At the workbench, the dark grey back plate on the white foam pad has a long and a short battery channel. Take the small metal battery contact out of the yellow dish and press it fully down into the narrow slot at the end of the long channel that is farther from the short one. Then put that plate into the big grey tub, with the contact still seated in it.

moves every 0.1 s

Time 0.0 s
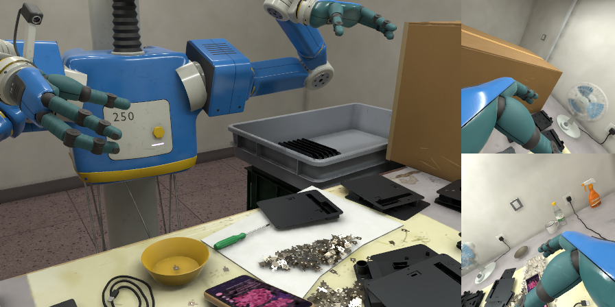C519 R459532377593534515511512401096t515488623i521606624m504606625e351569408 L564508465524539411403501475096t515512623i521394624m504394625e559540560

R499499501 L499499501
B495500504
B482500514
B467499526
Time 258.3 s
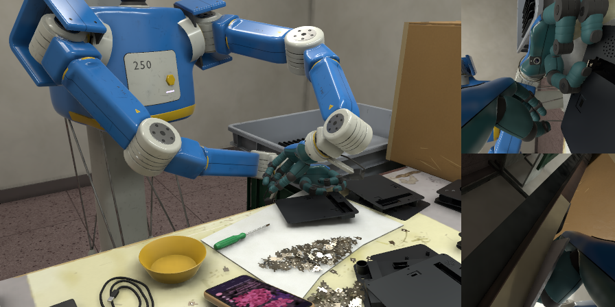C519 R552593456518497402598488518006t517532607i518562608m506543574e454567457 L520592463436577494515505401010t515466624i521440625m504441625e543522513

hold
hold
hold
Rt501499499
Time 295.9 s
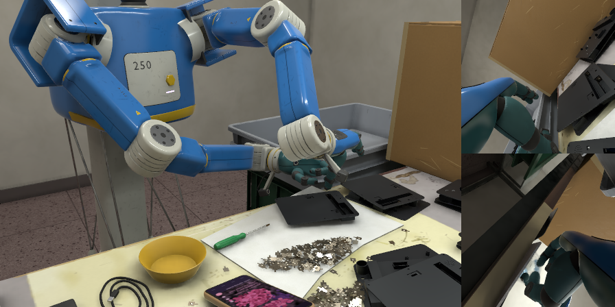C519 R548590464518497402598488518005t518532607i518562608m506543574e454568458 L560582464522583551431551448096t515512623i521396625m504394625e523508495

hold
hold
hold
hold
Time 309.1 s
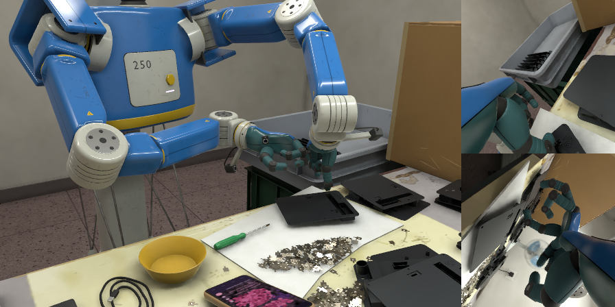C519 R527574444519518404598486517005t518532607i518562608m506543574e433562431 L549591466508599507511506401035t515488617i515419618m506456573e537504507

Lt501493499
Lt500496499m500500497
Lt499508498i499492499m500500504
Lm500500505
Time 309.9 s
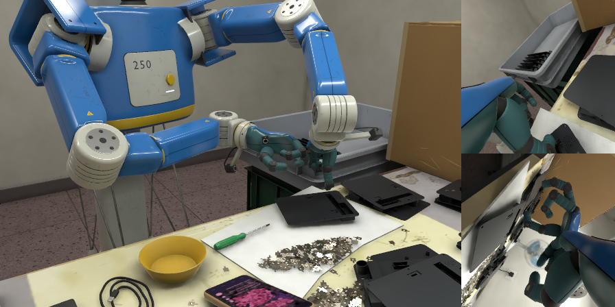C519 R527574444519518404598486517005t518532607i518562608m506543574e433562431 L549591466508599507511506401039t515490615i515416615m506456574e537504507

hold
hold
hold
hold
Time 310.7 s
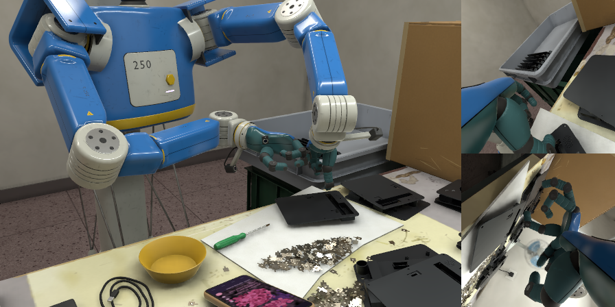C519 R527574444519518404598486517005t518532607i518562608m506543574e433562431 L549591466508599507511506401039t515490615i515416615m506456574e537504507

hold
hold
hold
hold
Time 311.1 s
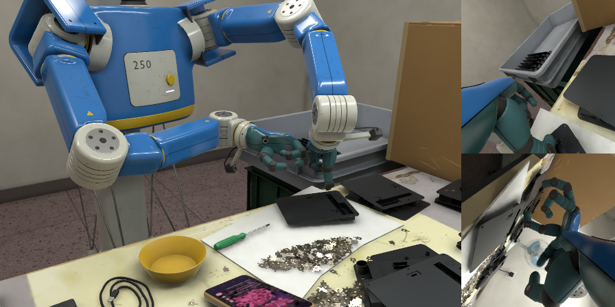C519 R527574444519518404598486517005t518532607i518562608m506543574e433562431 L549591466508599507511506401039t515490615i515416615m506456574e537504507

hold
hold
hold
hold
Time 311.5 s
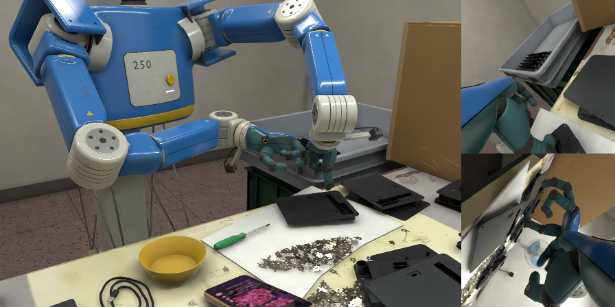C519 R527574444519518404598486517005t518532607i518562608m506543574e433562431 L549591466508599507511506401039t515490615i515416615m506456574e537504507

hold
hold
hold
hold
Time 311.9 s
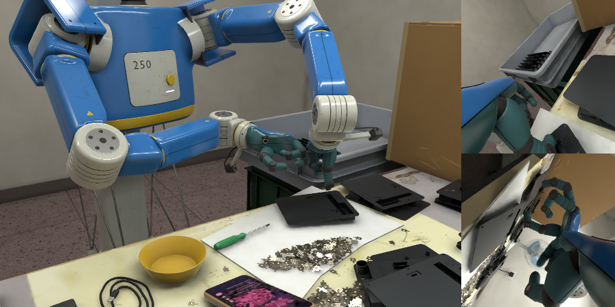C519 R527574444519518404598486517005t518532607i518562608m506543574e433562431 L549591466508599507511506401039t515490615i515416615m506456574e537504507

hold
hold
hold
hold
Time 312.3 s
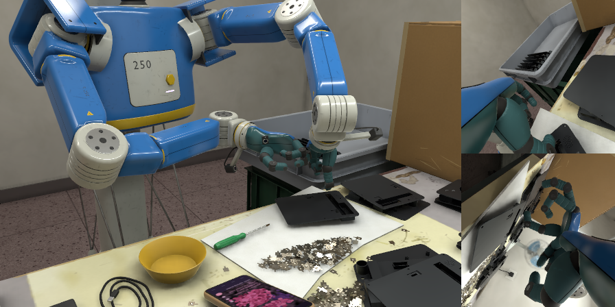C519 R527574444519518404598486517005t518532607i518562608m506543574e433562431 L549591466508599507511506401039t515490615i515416615m506456574e537504507

hold
hold
hold
hold
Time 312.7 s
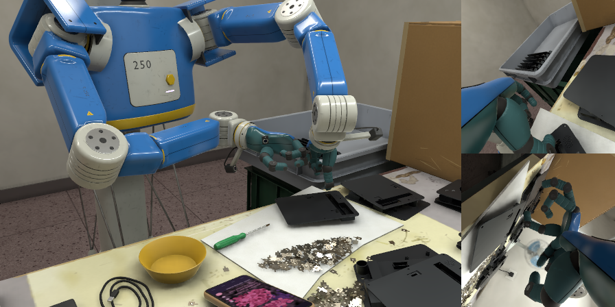C519 R527574444519518404598486517005t518532607i518562608m506543574e433562431 L549591466508599507511506401039t515490615i515416615m506456574e537504507

hold
hold
hold
hold
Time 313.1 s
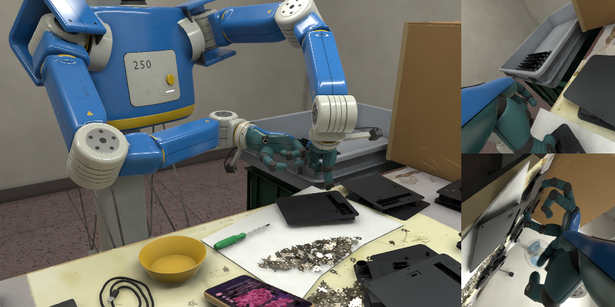C519 R527574444519518404598486517005t518532607i518562608m506543574e433562431 L549591466508599507511506401039t515490615i515416615m506456574e537504507

hold
hold
hold
hold
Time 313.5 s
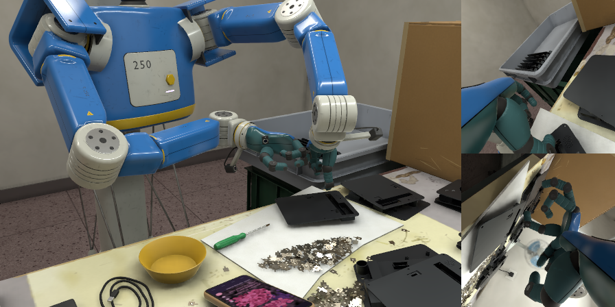C519 R527574444519518404598486517005t518532607i518562608m506543574e433562431 L549591466508599507511506401039t515490615i515416615m506456574e537504507

hold
hold
hold
hold
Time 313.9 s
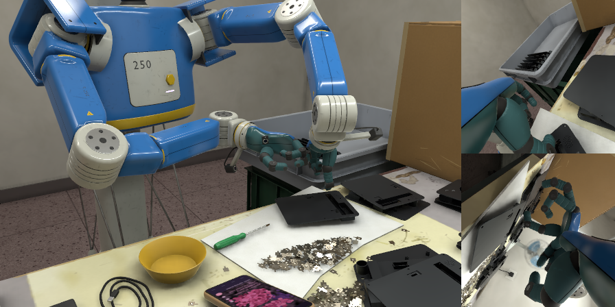C519 R527574444519518404598486517005t518532607i518562608m506543574e433562431 L549591466508599507511506401039t515490615i515416615m506456574e537504507

hold
hold
hold
hold
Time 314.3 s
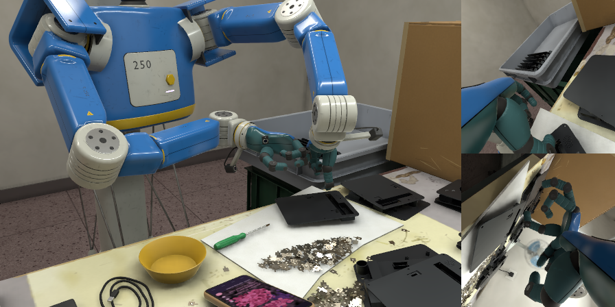C519 R527574444519518404598486517005t518532607i518562608m506543574e433562431 L549591466508599507511506401039t515490615i515416615m506456574e537504507

hold
hold
hold
hold
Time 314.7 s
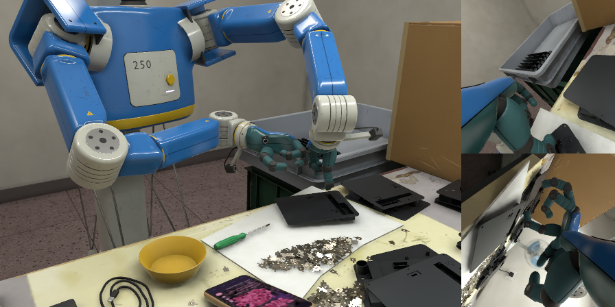C519 R527574444519518404598486517005t518532607i518562608m506543574e433562431 L549591466508599507511506401039t515490615i515416615m506456574e537504507

hold
hold
hold
hold
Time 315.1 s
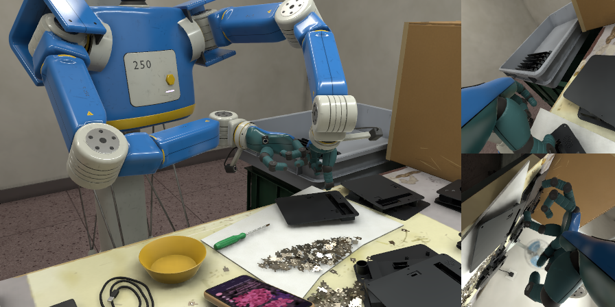C519 R527574444519518404598486517005t518532607i518562608m506543574e433562431 L549591466508599507511506401039t515490615i515416615m506456574e537504507

hold
hold
hold
hold
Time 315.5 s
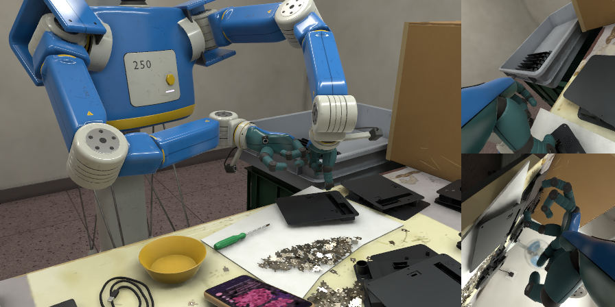C519 R527574444519518404598486517005t518532607i518562608m506543574e433562431 L549591466508599507511506401039t515490615i515416615m506456574e537504507

hold
hold
hold
hold
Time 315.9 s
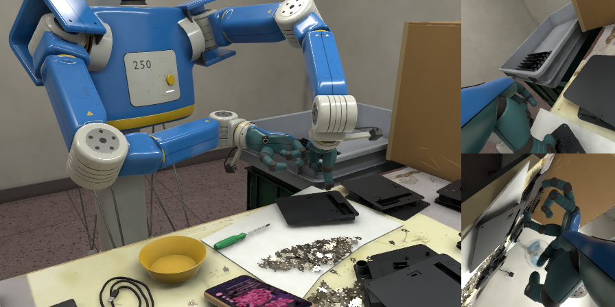C519 R527574444519518404598486517005t518532607i518562608m506543574e433562431 L549591466508599507511506401039t515490615i515416615m506456574e537504507

hold
hold
hold
hold
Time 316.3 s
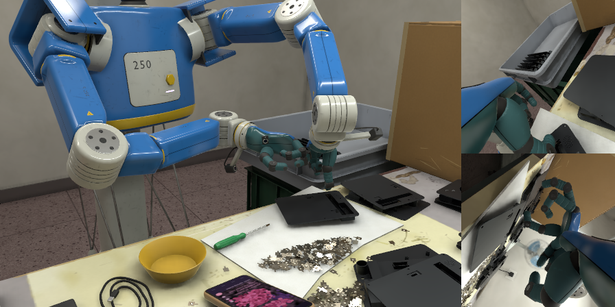C519 R527574444519518404598486517005t518532607i518562608m506543574e433562431 L549591466508599507511506401039t515490615i515416615m506456574e537504507

hold
hold
hold
hold
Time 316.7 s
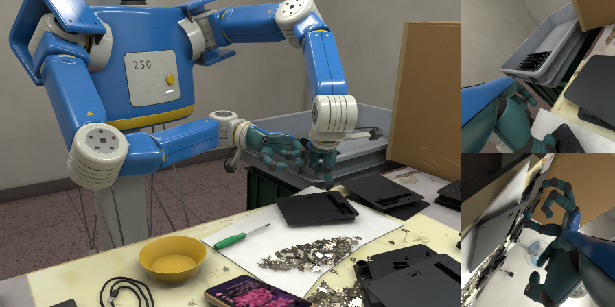C519 R527574444519518404598486517005t518532607i518562608m506543574e433562431 L549591466508599507511506401039t515490615i515416615m506456574e537504507

hold
hold
hold
hold
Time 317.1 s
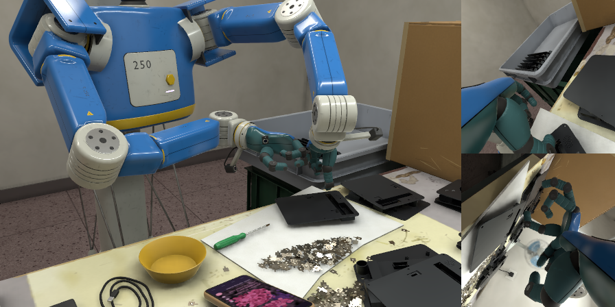C519 R527574444519518404598486517005t518532607i518562608m506543574e433562431 L549591466508599507511506401039t515490615i515416615m506456574e537504507

hold
hold
hold
hold
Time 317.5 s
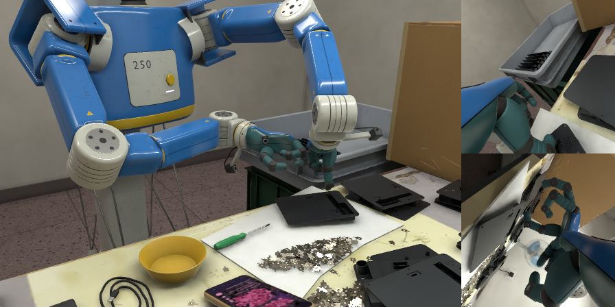C519 R527574444519518404598486517005t518532607i518562608m506543574e433562431 L549591466508599507511506401039t515490615i515416615m506456574e537504507

hold
hold
hold
hold
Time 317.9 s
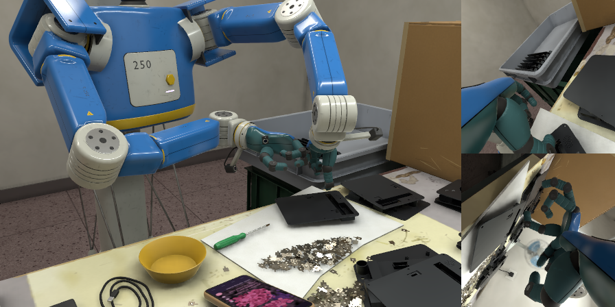C519 R527574444519518404598486517005t518532607i518562608m506543574e433562431 L549591466508599507511506401039t515490615i515416615m506456574e537504507

hold
hold
hold
hold
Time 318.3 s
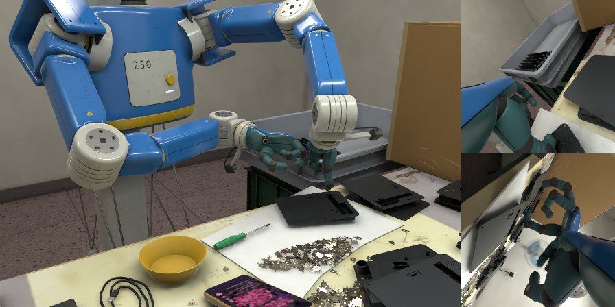C519 R527574444519518404598486517005t518532607i518562608m506543574e433562431 L549591466508599507511506401039t515490615i515416615m506456574e537504507

hold
hold
hold
hold
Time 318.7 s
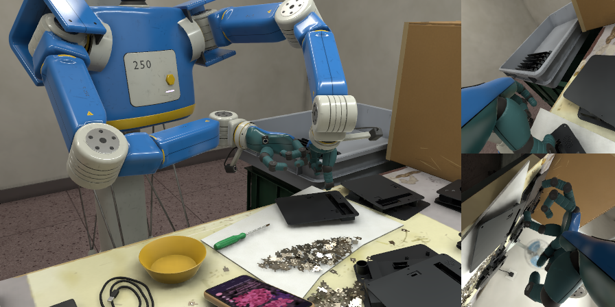C519 R527574444519518404598486517005t518532607i518562608m506543574e433562431 L549591466508599507511506401039t515490615i515416615m506456574e537504507

hold
hold
hold
hold
